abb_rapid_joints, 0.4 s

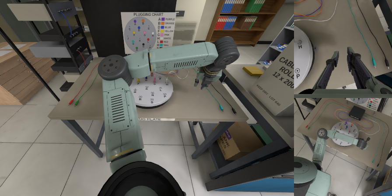R joints -15 106 76 108 96 89 -72, 663 -350 939, 42 -19 -89, -40 -92 1, 24. Torso joints 571. Base. Camera 237 -10 1302, 70 -9 -71, -12 -99 0
MoveAbsJ [-14.8,106.3,76.2,108.0,96.3,88.5,-71.6], vmax, fine, tool0;
g_MoveTo 24.0;
Set_torso [570.7];
Set_base [0.0,0.0,0.0];

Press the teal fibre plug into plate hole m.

MoveAbsJ [1.0,106.6,79.2,88.8,83.9,97.1,-72.7], vmax, fine, tool0;
